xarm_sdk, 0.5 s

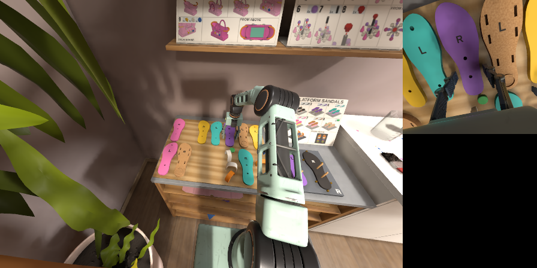R 663 25 32, 0 0 -100, 0 -100 0, 73. Base. Camera 0 144 714, 69 8 -72, 12 -99 0
arm.set_servo_cartesian([662.8, 24.7, 32.0, -179.9, -0.1, -0.2])
arm.set_gripper_position(450)
base.move(0.0, 0.0, 0.0)

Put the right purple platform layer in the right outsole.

arm.set_servo_cartesian([662.8, 24.8, 32.0, -179.9, -0.1, -0.2])
arm.set_gripper_position(102)
base.move(-0.1, -0.3, 0.0)
